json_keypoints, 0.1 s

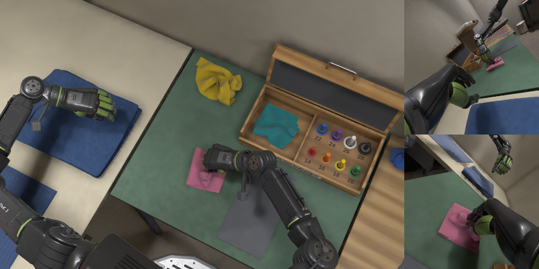R 459 60 878, -3 23 -97, -16 96 23, 0, tips 17 43 125, 23 54 127, 3 47 126, -12 47 122, -27 49 109. L 433 396 993, 16 -44 -89, -31 83 -46, 27, tips 15 -26 124, 21 -68 125, 4 -68 125, -12 -68 122, -28 -69 109. Base. Camera 84 -174 2371, 29 19 -94, 45 -89 -4
{"right": {"points": [462.2, 32.6, 994.2, 460.2, 50.9, 875.2, 457.0, 70.0, 879.9], "thumb": [16.7, 42.7, 124.6], "index": [23.5, 54.4, 126.7], "middle": [3.2, 47.4, 125.8], "ring": [-12.4, 46.8, 121.8], "little": [-27.4, 48.9, 109.0]}, "left": {"points": [413.3, 448.2, 1099.1, 425.3, 415.3, 981.9, 439.9, 376.6, 1003.6], "thumb": [15.2, -25.8, 124.2], "index": [20.9, -67.6, 125.5], "middle": [3.9, -67.5, 125.2], "ring": [-12.3, -67.7, 121.9], "little": [-27.9, -69.3, 109.5]}, "base": [0.0, 0.0, 0.000]}

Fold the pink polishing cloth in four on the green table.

{"right": {"points": [462.1, 32.5, 994.5, 460.8, 48.5, 875.2, 457.8, 67.8, 879.5], "thumb": [15.7, 31.7, 123.6], "index": [21.4, 65.4, 126.8], "middle": [3.2, 61.4, 125.8], "ring": [-13.4, 64.8, 122.8], "little": [-29.4, 65.9, 110.0]}, "left": {"points": [413.3, 448.3, 1099.1, 425.3, 415.4, 982.0, 440.0, 376.7, 1003.6], "thumb": [15.2, -25.9, 124.2], "index": [21.2, -67.7, 125.6], "middle": [3.9, -67.4, 125.2], "little": [-27.9, -69.4, 109.5]}}
